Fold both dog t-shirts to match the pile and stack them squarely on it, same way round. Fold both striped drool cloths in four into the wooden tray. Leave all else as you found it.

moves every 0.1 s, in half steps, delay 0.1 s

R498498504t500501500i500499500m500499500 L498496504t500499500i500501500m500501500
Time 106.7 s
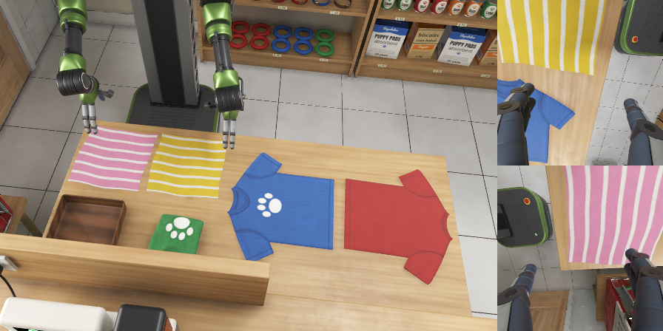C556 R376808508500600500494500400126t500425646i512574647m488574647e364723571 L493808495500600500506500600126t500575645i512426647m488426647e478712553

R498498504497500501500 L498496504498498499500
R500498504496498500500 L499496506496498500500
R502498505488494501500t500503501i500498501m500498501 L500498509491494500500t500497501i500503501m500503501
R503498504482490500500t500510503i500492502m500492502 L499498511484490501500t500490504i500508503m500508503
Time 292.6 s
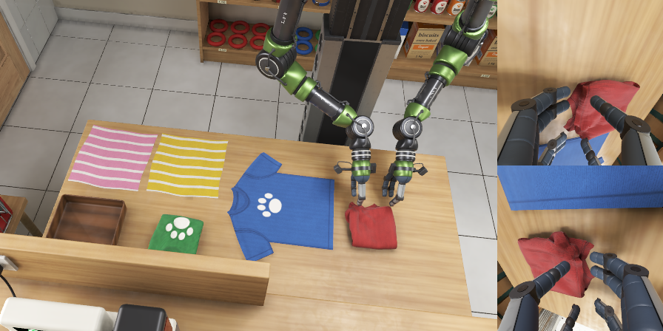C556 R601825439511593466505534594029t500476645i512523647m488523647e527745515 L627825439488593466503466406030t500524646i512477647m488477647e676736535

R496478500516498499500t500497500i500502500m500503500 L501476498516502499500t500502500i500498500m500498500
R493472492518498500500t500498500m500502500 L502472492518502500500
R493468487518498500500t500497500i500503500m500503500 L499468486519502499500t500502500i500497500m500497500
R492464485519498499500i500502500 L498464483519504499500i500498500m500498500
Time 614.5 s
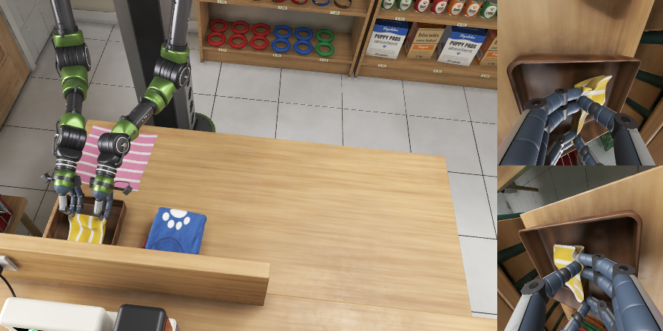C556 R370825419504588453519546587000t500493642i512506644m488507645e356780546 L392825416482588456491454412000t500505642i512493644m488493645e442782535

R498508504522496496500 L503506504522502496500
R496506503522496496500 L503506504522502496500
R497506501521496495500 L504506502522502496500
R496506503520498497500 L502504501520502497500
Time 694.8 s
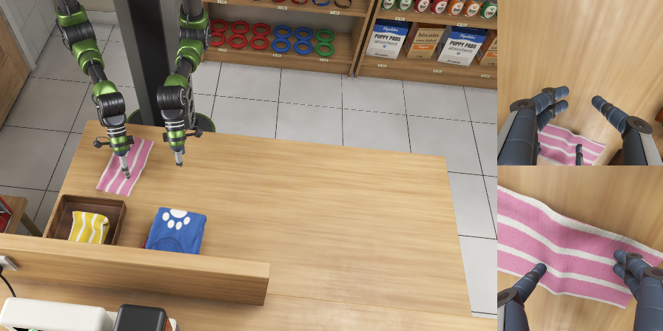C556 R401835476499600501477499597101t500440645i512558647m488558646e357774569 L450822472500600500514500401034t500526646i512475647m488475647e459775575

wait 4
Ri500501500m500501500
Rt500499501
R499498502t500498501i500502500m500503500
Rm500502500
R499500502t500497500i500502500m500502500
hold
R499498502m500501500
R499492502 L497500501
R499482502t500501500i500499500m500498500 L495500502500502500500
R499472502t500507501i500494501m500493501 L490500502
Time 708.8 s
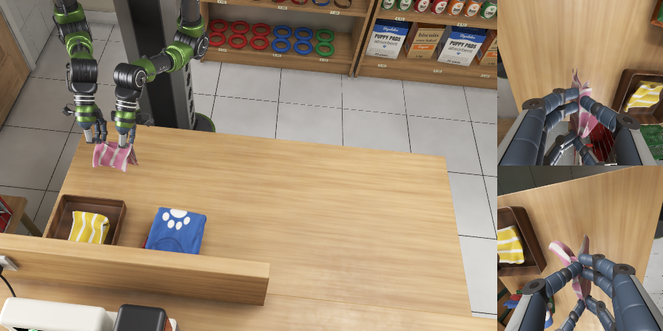C556 R386801473511599488515510598000t500495641i512506644m488507644e353775574 L409801471487599491489490401001t500508643i512490645m488491644e456775565

hold
hold
hold
hold
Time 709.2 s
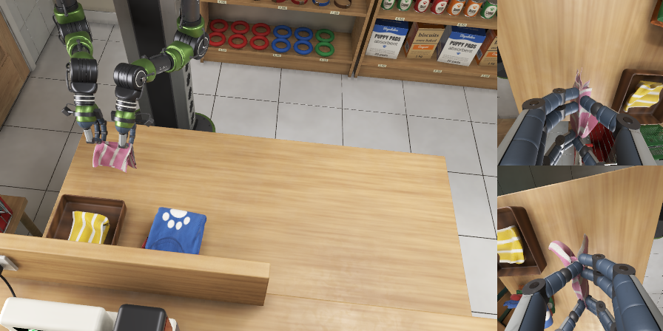C556 R386801473511599488515510598000t500495641i512506644m488507644e353775574 L409801471487599491489490401001t500508643i512490645m488491644e456775565

hold
hold
hold
hold
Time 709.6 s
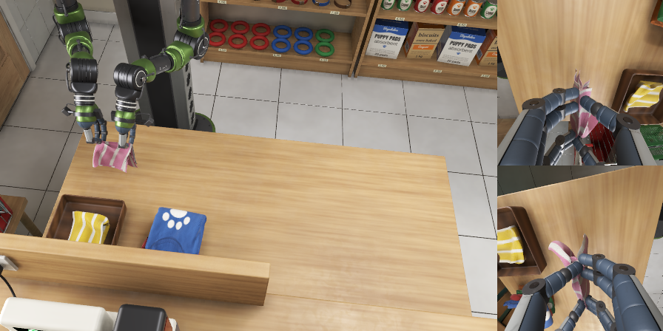C556 R386801473511599488515510598000t500495641i512506644m488507644e353775574 L409801471487599491489490401001t500508643i512490645m488491644e456775565

hold
hold
hold
hold
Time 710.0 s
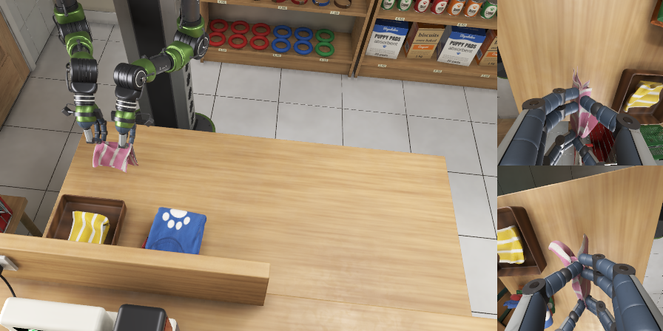C556 R386801474511599488515510598000t500495641i512506644m488507644e353775574 L409801471487599491489490401001t500508643i512490645m488491644e456775565

hold
hold
hold
hold
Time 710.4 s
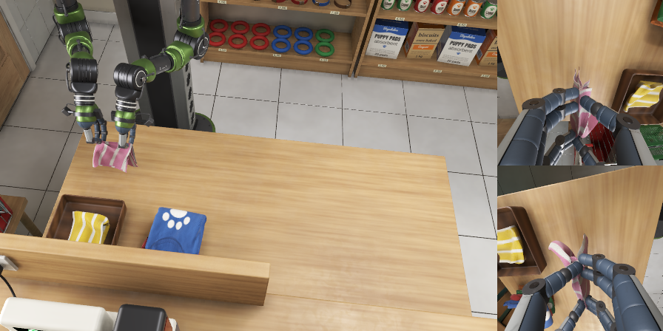C556 R386801474511599488515510598000t500495641i512506644m488507644e353775574 L409801471487599491489490401001t500508643i512490645m488491644e456775565

hold
hold
hold
hold
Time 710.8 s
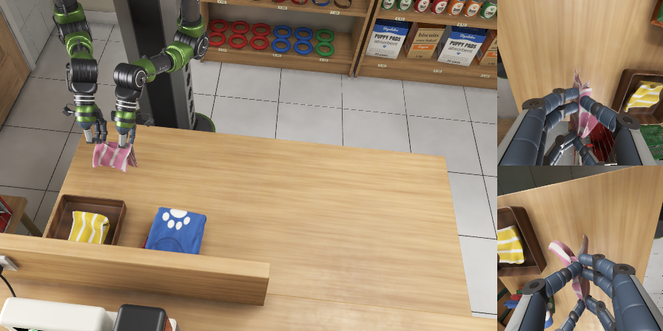C556 R386801474511599488515510598000t500495641i512506644m488507644e353775574 L409801471487599491489490401001t500508643i512490645m488491644e456775565

R498496499 L500496500498498499500
R497494496497500501500 L497494496497498501500
R492492489 L495490488496498500500
R489490483495498502500 L491488482495498502500
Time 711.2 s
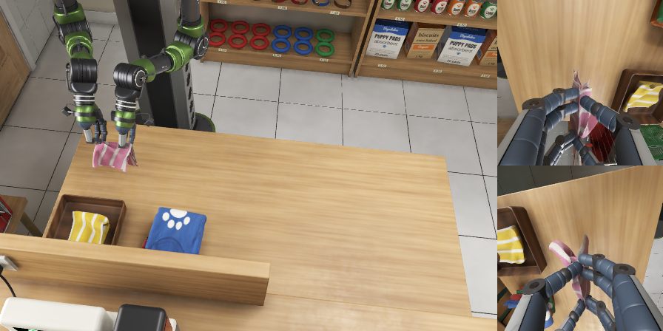C556 R386800473511599488515511598000t500495641i512506644m488507644e353774574 L409800470487599491490490401001t500508643i512490645m488491644e456775565

R486486475493498501500 L488486476493498501500
R484484467490498502500 L485484469491496500500
R482480461488500501500 L483480464488496501500
R480478456487500502500 L481478458488496501500
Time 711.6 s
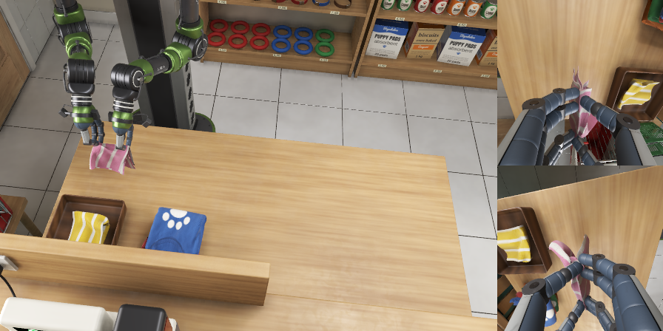C556 R385799470510598485515514598000t500495641i512506644m488507644e354774573 L407799467486598488491486401001t500508643i512490645m488491644e455775563

R478478452487500502500 L479478455487496502500
R477478449486498501500i500489495 L478478452486496501500
R476478447486498501500 L478478448486496501500
R477480445484498501500 L478480448484496501500
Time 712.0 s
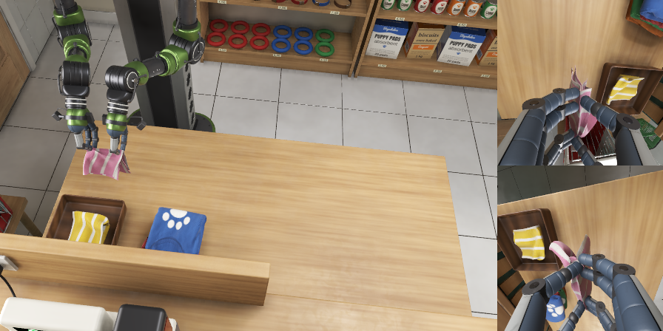C556 R381796462509597479514520597000t500495641i512506644m488507644e354774569 L404795460486597481493480402001t500508643i512490645m488491644e453775558

R477482445485500503500 L479482446484496501500
R479484446483500502500 L480484449484496501500
R481486447485500503500 L481486450483496502500
R483490450484500501500 L485490451485496503500
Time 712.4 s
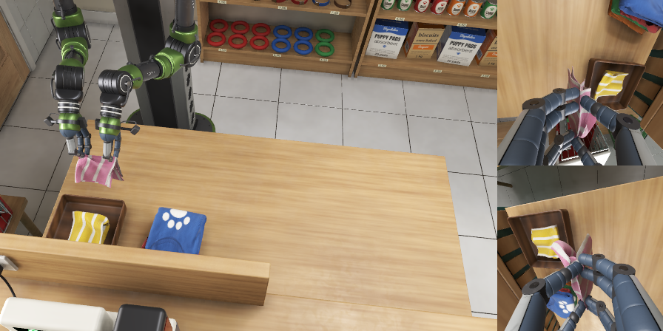C556 R378793453509595471513528595000t500495641i512506644m488507644e354773565 L401793451486595473495472404000t500508643i512490645m488491644e450774553

R485494451486502501500 L487494452485496503500
R484498453484502501500 L487498452486498501500
R487498452484502501500 L487500452484498501500
R487502452483502502500 L488500451484498501500
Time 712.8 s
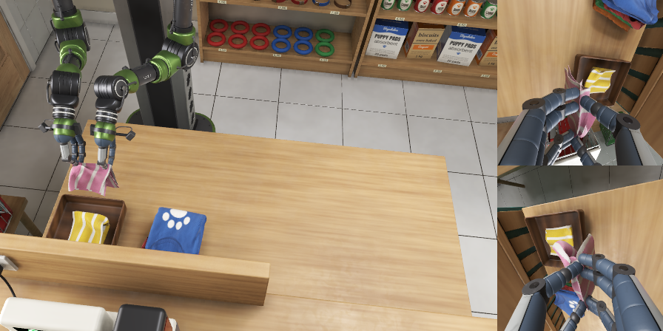C556 R376792445508593464514535593000t500495641i512506644m488507644e354772562 L398792443486593466497465406000t500508643i512490645m488491644e448773550

R488502451483502502500 L488502451481498501500
R486502450483502502500 L489502449481498501500
R487502448481502501500 L489502447481498501500
R487504448481502501500 L489504447481498501500
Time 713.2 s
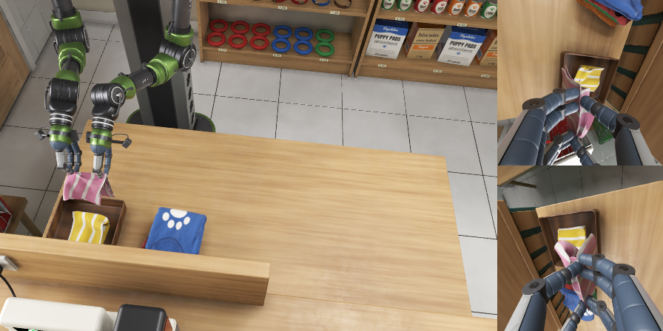C556 R374792437507589456514543589000t500495641i512506644m488507644e355771559 L396792435486589458498457410000t500508643i512491645m488491644e446772547

R489504449480502503500 L491506448481498501500
R489504449481504501500 L491506448481498501500
R490504450481504501500 L491504448481498501500
R490506450481502501500 L492504451481498501500
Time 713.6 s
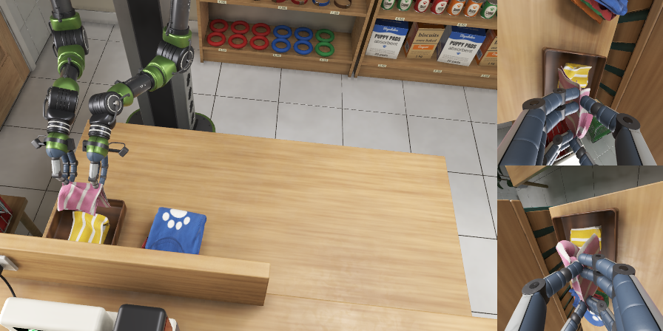C556 R372793428505585447514552584000t500495641i512506644m488507644e355770556 L394793426486585449500449414000t500508643i512491645m488491644e444771544

R491506452483502502500 L492506451483498502500
R491506452483502502500 L493506453483498502500
R492506455486502501500 L494508456486498501500
R493506458486502501500 L495506459486498501500
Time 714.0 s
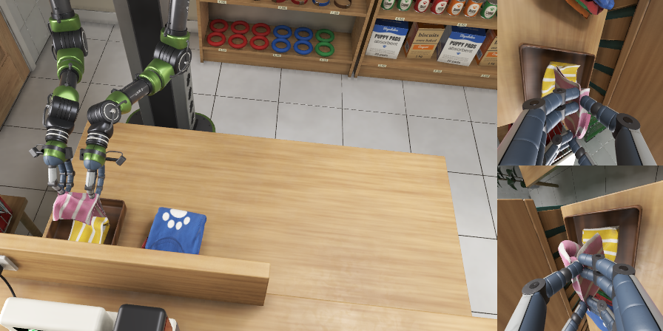C556 R371794420504580440515559579000t500495641i512506644m488507644e355769553 L393794418486580442501441419000t500508643i512491645m488491644e443770540

R494506461487502502500 L495506461487498500500
R494510465488502501500 L496508464488498501500
R494510465488502501500 L497510467488498501500
R495512466488502501500 L499512468488498501500
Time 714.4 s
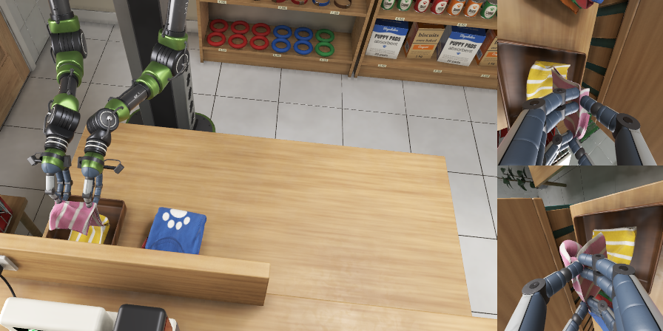C556 R370795414503576435515564575000t500495641i512506644m488507644e355768549 L392795411486576436502436423000t500508643i512491645m488491644e441769537

R494514468488500501500 L498516470488498501500
R496514469490500502500 L500516470490498502500
R495514470490500502500 L500516470490498502500
R496514473 L501516473493496501500
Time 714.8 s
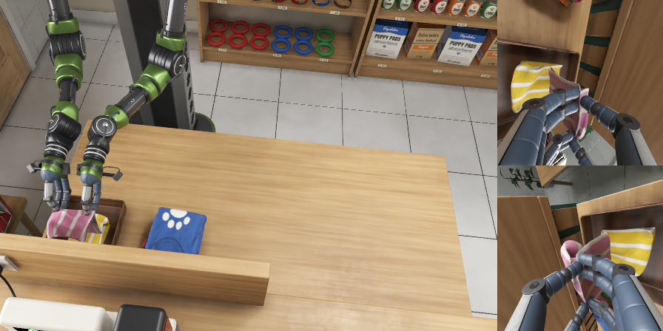C556 R369797408502572430515569571000t500495641i512506644m488507644e356766545 L391797406486572432503431427000t500508643i512491645m488491644e440767534

R497512476493500501500 L500514475
R497512476 L499512477496498500500
R496510478 L500510479
R496508478 L500508479497498501500
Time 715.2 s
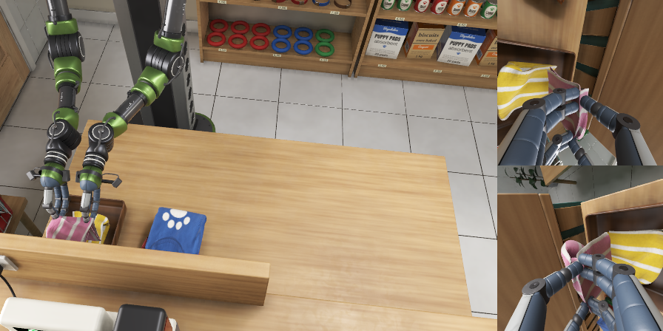C556 R369800403502569428515571569000t500495641i512506644m488507644e356764541 L391800402487570429504429430000t500508643i512491645m488491644e438765530

R497508480500498500500 L500508479
R496508478 L501508480500498500500
R496508478 L500508482500498500500
R495508479500498500500 L500506482
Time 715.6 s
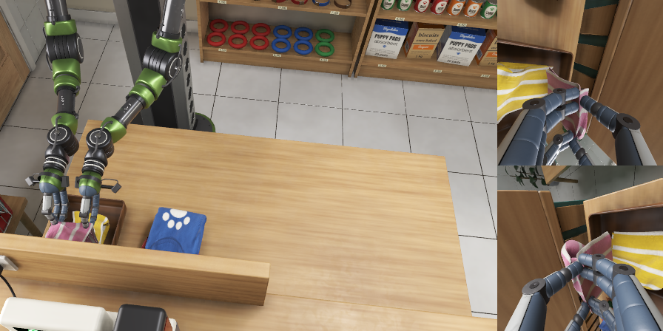C556 R368802400502569427514572568000t500495641i512506644m488507644e356761537 L391802398487569429505428430000t500508643i512491645m488491644e437764527

R497504480 L499508484500498500500
R498504483 L499504484
R497502485 L500504487500498500500
R498502487 L501504489
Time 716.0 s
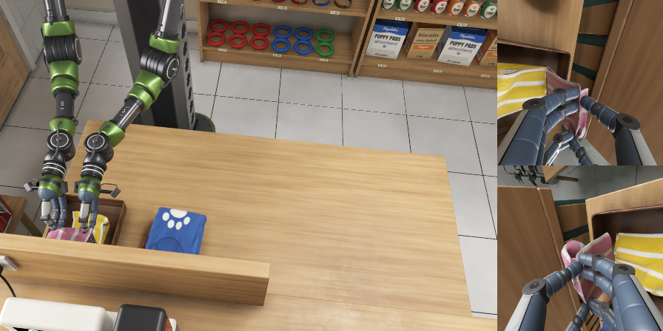C556 R368803396503569428514571569000t500495641i512506644m488507644e356759533 L390803395488569429505429430000t500508643i512491645m488491644e435761523

R497500492 L499502493500498500500
R498500495 L500502496
hold
hold
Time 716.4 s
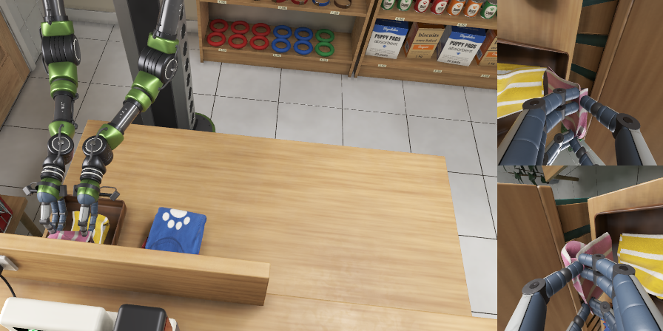C556 R368804394503569428514571569000t500495641i512506644m488507644e357757530 L390804393488569429506429430000t500508643i512491645m488491644e434760521

hold
hold
hold
hold
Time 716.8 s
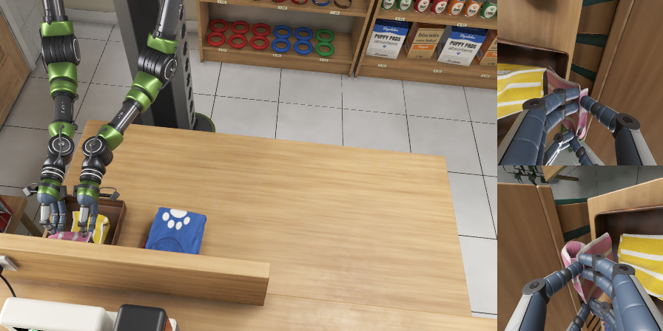C556 R368804394503569428514571569000t500495641i512506644m488507644e357756529 L390804393488569429506429430000t500508643i512491645m488491644e434760521

hold
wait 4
R498496504 L503498504
R500500504 L502502505
R499502506 L502504505
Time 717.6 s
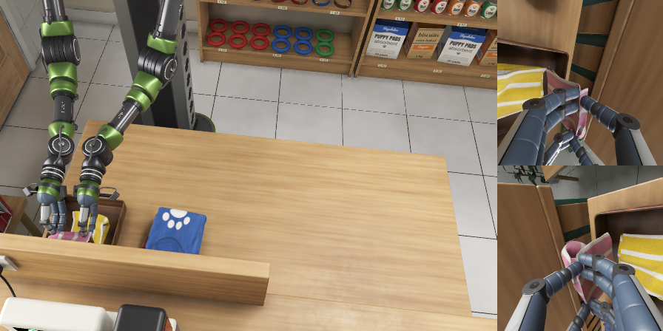C556 R368805394503569428514571569000t500495641i512506644m488507644e357756529 L390804393488569429506429430000t500508643i512491645m488491644e434760521

R499504506 L502508505
R500506509 L503508506
R500508509 L503508506
R500510509 L503510508
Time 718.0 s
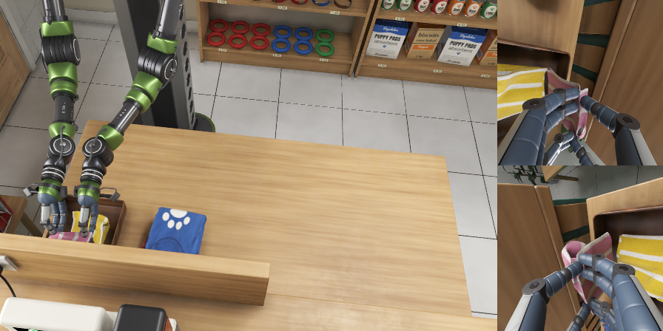C556 R368806394503569428514571569000t500495641i512506644m488507644e357756529 L390805393488569429506429430000t500508643i512491645m488491644e434760521

R500508509 L503510508
R500508509 L503510508
R501506512 L502508510
R501506512 L503506511
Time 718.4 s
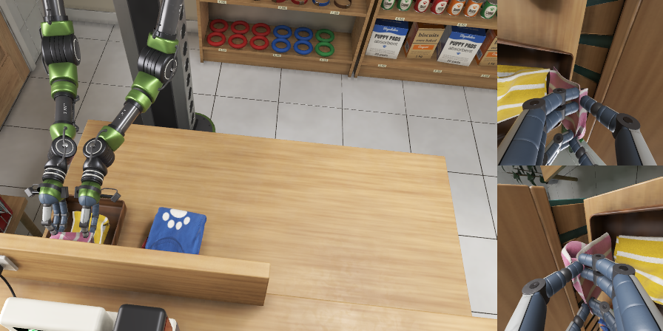C556 R368807395503569428514571569000t500495641i512506644m488507644e357757530 L390807394488569429506429430000t500508643i512491645m488491644e434760521

R500504513 L502506513
R501502516 L504504514
R501502516 L503506515
R501502519 L504504518
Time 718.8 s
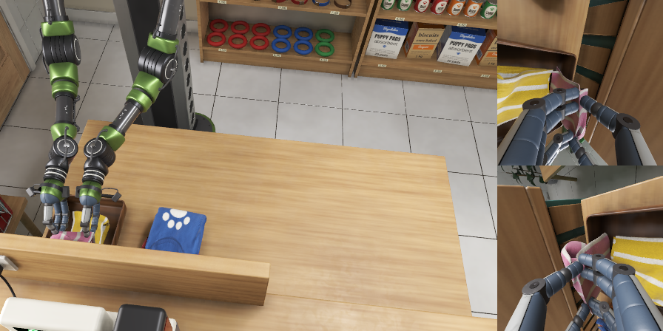C556 R368809396503569428514571569000t500495641i512506644m488507644e357757531 L390808395488569429506429430000t500508643i512491645m488491644e434760522

R501504519 L503504520500502500500
R500504521 L503504520
R500502521 L505504521
R502502522 L505504521
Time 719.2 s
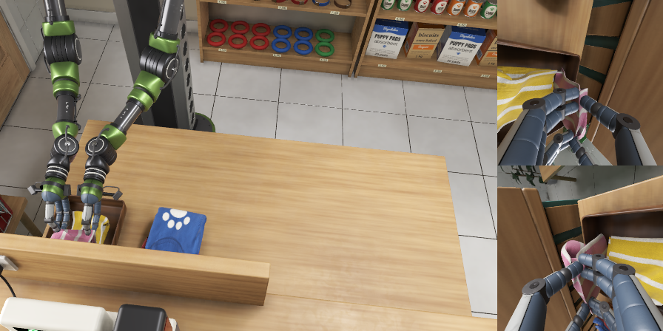C556 R368810398503569428514571569000t500495641i512506644m488507644e357759533 L390809397488569429505429430000t500508643i512491645m488491644e435762524

R502502522 L505504521
R502502522 L503504520
R500504521 L503506520
R500504521 L503506520
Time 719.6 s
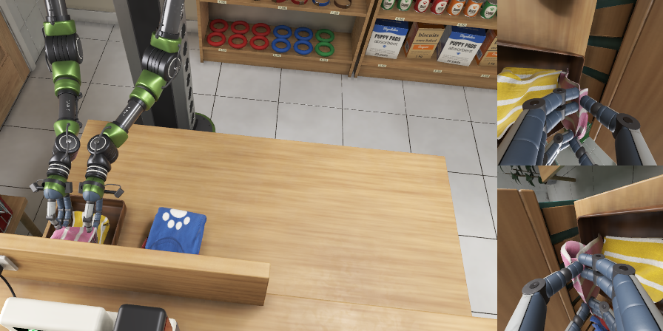C556 R368811401503569428514571569000t500495641i512506644m488507644e356761536 L391810400487569429505429430000t500508643i512491645m488491644e436763527

R501504519 L504506518
R501506519 L504506518
R501506519500502500500 L504508518
R500508521 L504508518
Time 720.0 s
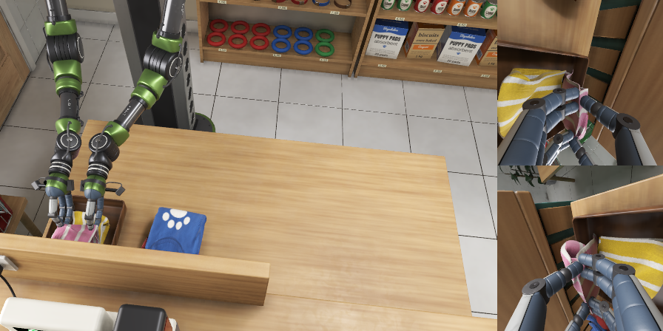C556 R369812403503569428514571569000t500495641i512506644m488507644e356762539 L391812402488569429505429430000t500508643i512491645m488491644e437765529

R500508521 L503510520
R500510521 L503508520
R500510521 L503510520
R500508521 L502508517503500499500
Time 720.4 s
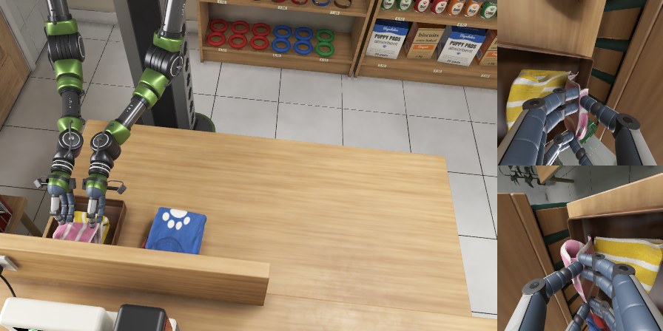C556 R369814406503569428514571569000t500495641i512506644m488507644e356764541 L391813405488569429505429430000t500508643i512491645m488491644e438766531

R500508518503500499500 L502510517
R501506516 L503508515
R501506516 L503508515
R500506513 L502506513
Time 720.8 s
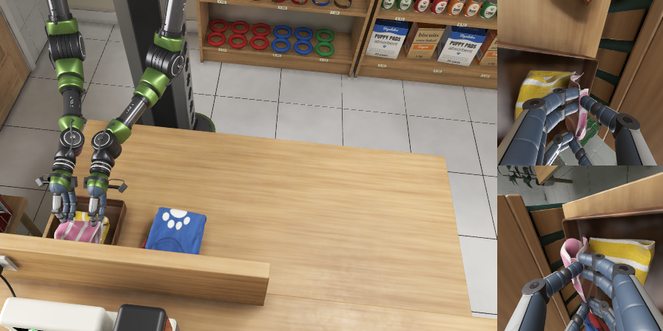C556 R369815408503570428514571569000t500495641i512506644m488507644e356765543 L392815407488570430505430429000t500508643i512491645m488491644e438766532

R501504512 L502504510
R500502509 L503502508
hold
hold
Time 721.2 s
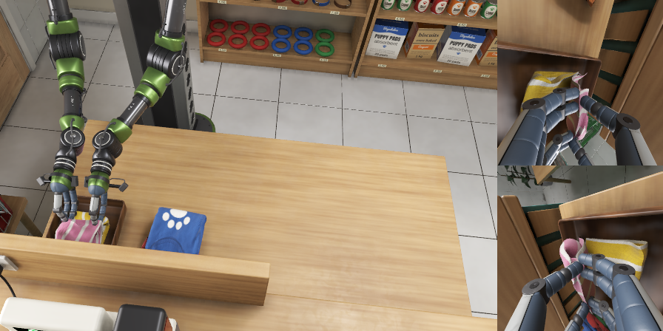C556 R369816410503570429514570570000t500495641i512506644m488507644e356765544 L392816408488570430505430429000t500508643i512491645m488491644e439767533

hold
R500494500 L502496501
R499492497 L501494498
R498488495 L501488494
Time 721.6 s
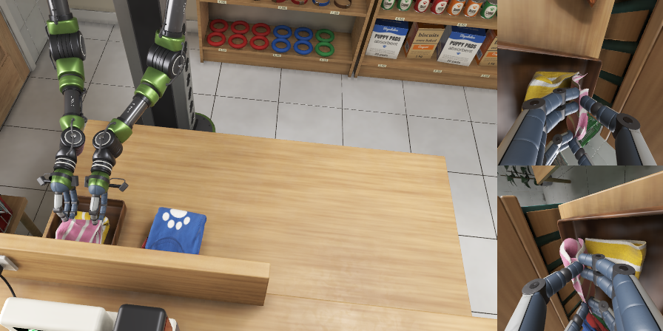C556 R369817410503570429514570570000t500495641i512506644m488507644e356765544 L392816409488570430505430429000t500508643i512491645m488491644e439767533

R498484490 L501484489
R498478487497502501500 L500478487497502501500
R498474483 L499474484
R497472485 L500472482
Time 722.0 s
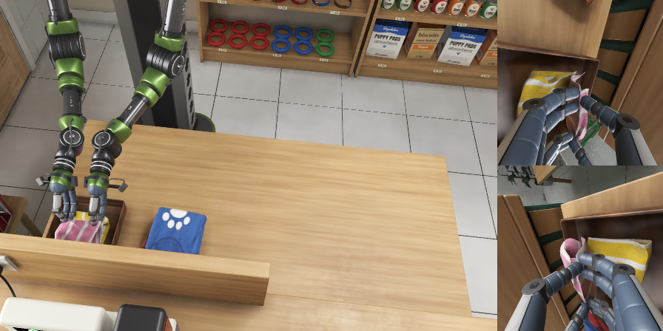C556 R369815408503570429514570569000t500495641i512506644m488507644e356765543 L392815407488570430505430429000t500508643i512491645m488491644e438767532

R497470485 L500470482
R498468487 L499468484
R498466490 L499468488
R499466493498502499500 L500468491498500499500
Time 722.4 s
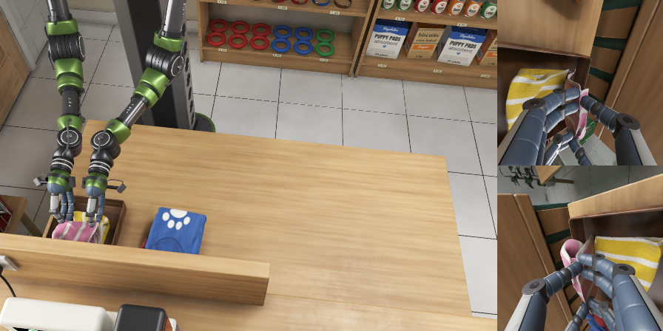C556 R369811406502569428514571569000t500495641i512506644m488507644e356764541 L391811404487569429504429430000t500508643i512491645m488491644e438766531

R499466497 L500466496
R498464499 L501464498
R497462501 L501462498
R499462502 L501462498
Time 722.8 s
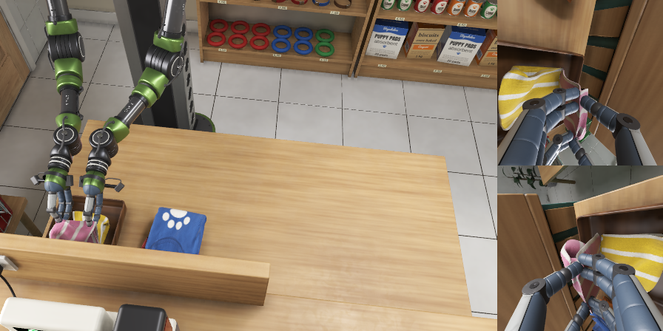C556 R369807404502569428515571568000t500495641i512506644m488507644e356764541 L391806403487569429504429430000t500508643i512491645m488491644e438766530

R499462502 L501462498
R499462502 L503462499500502500500
R499462502500502500500 L502462501
R499464502 L502466501
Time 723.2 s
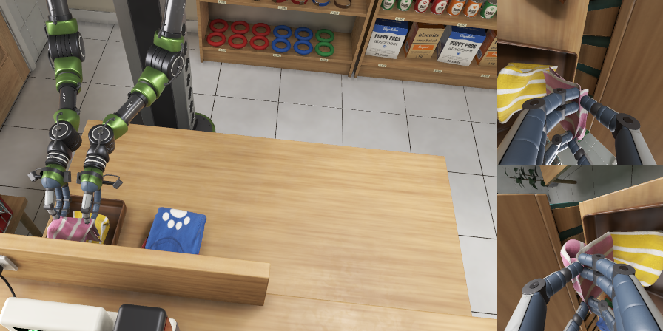C556 R369801404502569427515572568000t500495641i512506644m488507644e356764542 L391801402487569429504429430000t500508643i512491645m488491644e438766531

R501468503 L501468503
R500470509 L503470508
R502472517 L503472515
R502472530 L505474530
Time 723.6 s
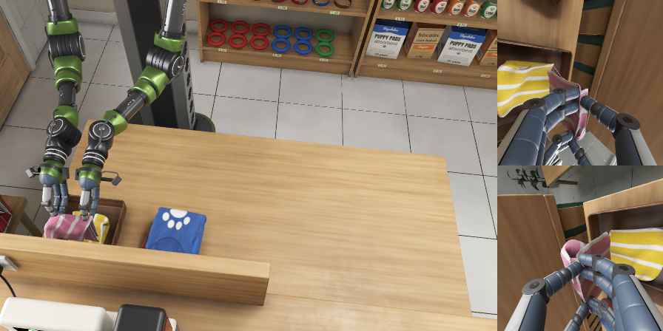C556 R369796404501569427516571568000t500495641i512506644m488507644e356764542 L391796402486569429503429430000t500508643i512491645m488491644e439766531

R504474543 L507476542
R505476555 L508476554
R506480562 L508478563
R506484566 L507482565
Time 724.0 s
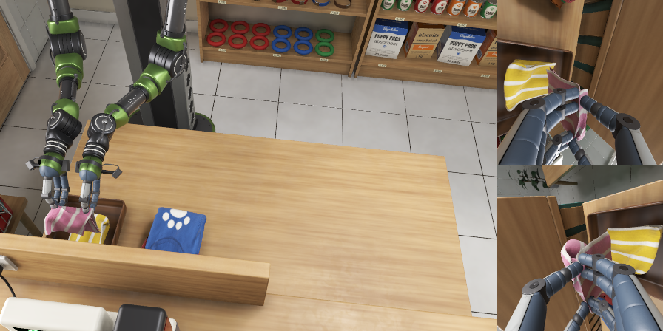C556 R369793409501569427516571568000t500495641i512506644m488507644e356767547 L392793407486569429503429430000t500508643i512491645m488491644e440768535

R504488565 L507488565
R505492564 L508494563
R507496560 L509496559
R507498560i500489495 L509498559
